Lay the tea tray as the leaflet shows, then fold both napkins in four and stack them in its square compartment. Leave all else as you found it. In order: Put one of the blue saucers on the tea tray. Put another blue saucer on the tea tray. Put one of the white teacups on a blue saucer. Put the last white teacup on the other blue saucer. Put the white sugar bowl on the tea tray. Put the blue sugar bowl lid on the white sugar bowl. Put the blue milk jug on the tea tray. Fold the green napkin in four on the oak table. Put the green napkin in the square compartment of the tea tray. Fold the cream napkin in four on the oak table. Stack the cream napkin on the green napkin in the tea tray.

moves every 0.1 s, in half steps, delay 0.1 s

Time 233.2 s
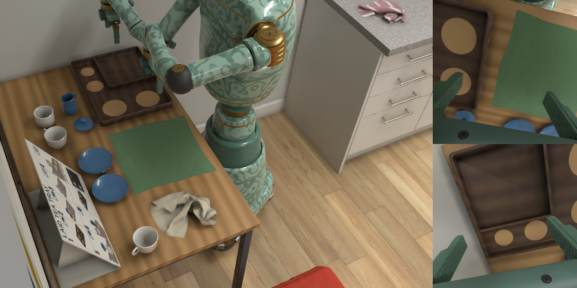C547 R411836715501600500543500410110e461809672 L461832636501600499543499410110e488769570

hold
R489504498505494504500 L501502487498504501500
R470510491513484513500e524538525 L499508465499508503500
R444518484524472522500e538560551 L497516437499514506500
R420526473534460530500e544576590 L496522410498520508500
R411534465537452535500e542568597 L495526393497524509500
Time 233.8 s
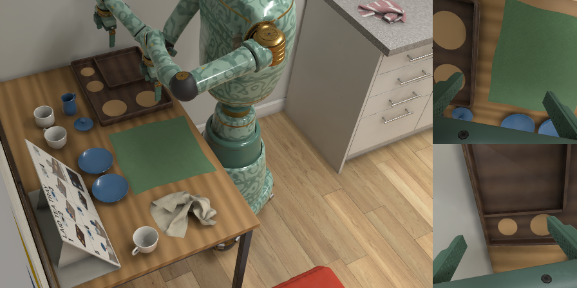C547 R401839713488598513556518419110e465817678 L460835626498600499535500406110e491771564

R406538461537450538500 L495528389497526509500
R399534458534450542500 L495528389498526511500
R397530455532450549500 L495526386498526511500
R396528453523450554500 L495526386498526511500
R399526451517448556500 L495526389498526511500
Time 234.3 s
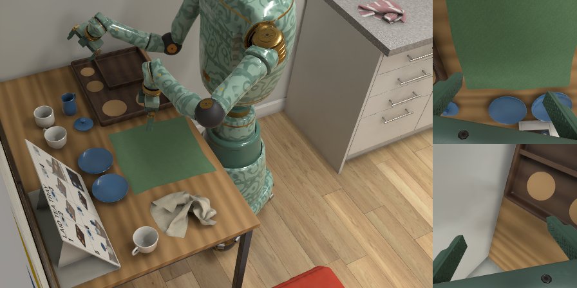C547 R374849702444578529568563463110e473828694 L459842595488599500511501401110e511778543

R401524450515448557500 L494526387498528511500
R405522449513450556500 L495526389498528511500
R422518457509458547500 L497530390498526511500
R445512471507468533500 L496530395499524510500
R469504482504480521500 L497526414501520509500
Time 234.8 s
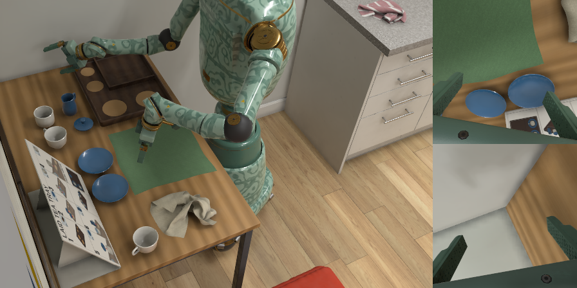C547 R349856689409540504540591497110e471828702 L457850564478598503485500401110e532782533

R490500492 L499518439500514507500
L500510467499508503500
L500504488498504501500
hold
hold
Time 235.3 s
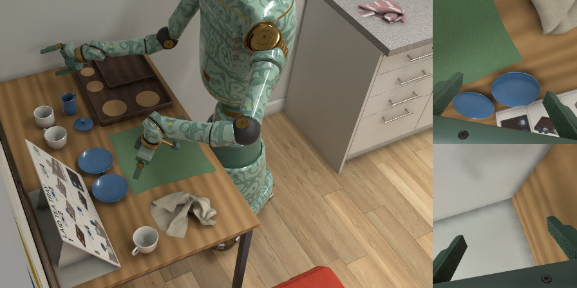C547 R347857688406535499535594500110e469827703 L457854553475597506475500403110e538783531

L501498502
hold
hold
L501498502
hold
L501498502
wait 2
R500498500501500502500
R497490499506496506500
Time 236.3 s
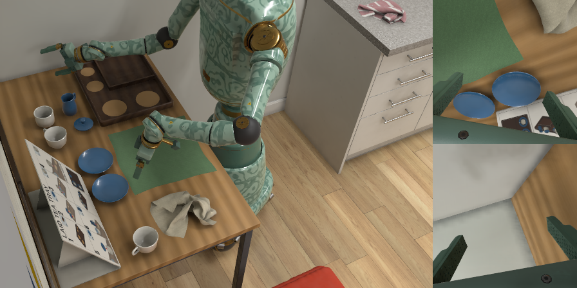C547 R347856688406534499534594501110e469827703 L457854553475597506476500403110e538783531

R492468495518490512500
R486438490535484525500
R486410478551476538500
R493388459567466547500
R507372434583460558500
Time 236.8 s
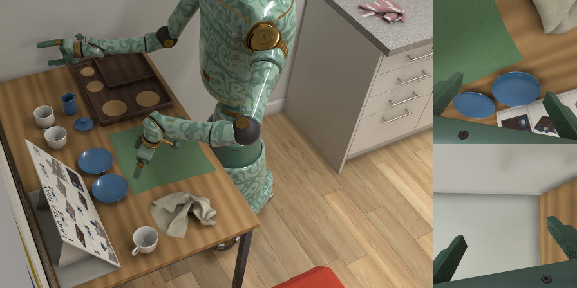C547 R344841684401513491509593535110e468827705 L457854553475597506476500403110e538783531

R530370407598454570500
R557384382611448578500
R585412363621444584500e498500534
R614456357629442588500e499500532
R633508366633440590500e500498533
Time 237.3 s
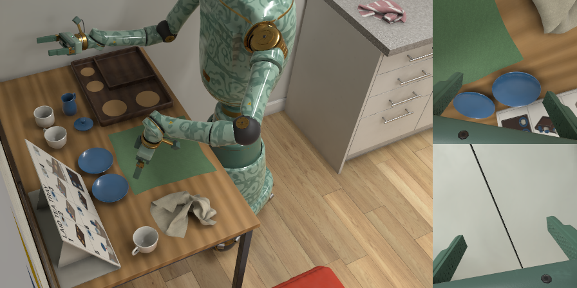C547 R358812653422483440438503579110e467827714 L457854553475597506476500403110e538783531

R641552390635438594500e500496536
R635594429635436594500e499494539
R618618473632436589500e497492540
R594622516624440581500e497490540
R567614552617446574500e498490537
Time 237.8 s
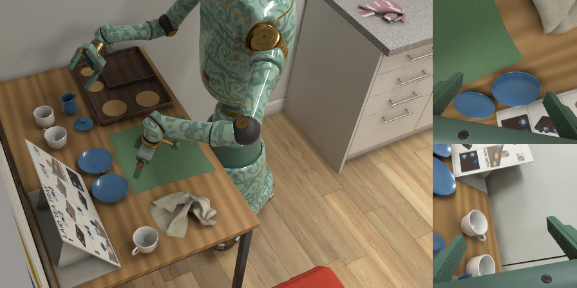C547 R392833634464538415469409472110e468826724 L457854553475597506476500403110e538783531

R542594575610450567500e498490534
R522566586598458556500e495490529
R511546586588466548500e497492525
R501524575573474539500e499494520
R497508562555480529500e500494514
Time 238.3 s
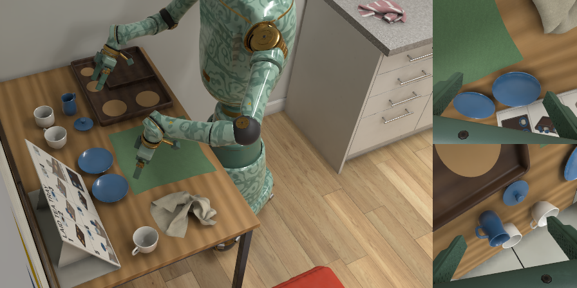C547 R401853655456580458534472410110e468824733 L457854553475597506476500403110e538783531

R496502545539488520500
R497500525522494512500
hold
R501500502
hold
